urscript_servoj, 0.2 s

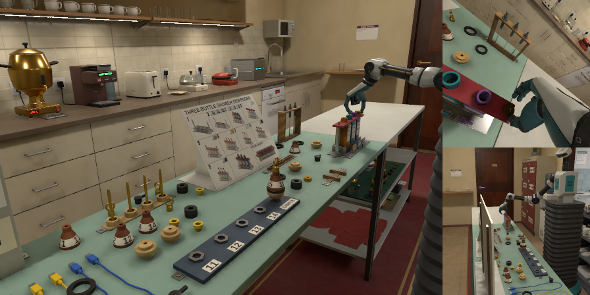R joints 26 31 72 31 -71 -6, 526 -474 146, -13 1 -99, 99 -6 -13, 35, tips 10 23 124, 24 73 125, 7 74 125, -10 40 66, -22 39 60. Torso joints 459. Base. Camera 66 1138 459, 60 -74 -29, -78 -62 -3
servoj([0.4543, 0.5490, 1.2551, 0.5448, -1.2406, -0.1076])
rq_move(161)
set_thumb([0.010, 0.023, 0.124])
set_index([0.024, 0.073, 0.125])
set_middle([0.007, 0.074, 0.125])
set_ring([-0.010, 0.040, 0.066])
set_little([-0.022, 0.039, 0.060])
set_torso([0.459])
set_base([0.000, 0.000, 0.0000])

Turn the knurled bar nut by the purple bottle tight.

servoj([0.4468, 0.5152, 1.2894, 0.5067, -1.2598, -0.0798])
rq_move(147)
set_thumb([0.013, 0.018, 0.125])
set_base([0.000, 0.000, 0.0004])
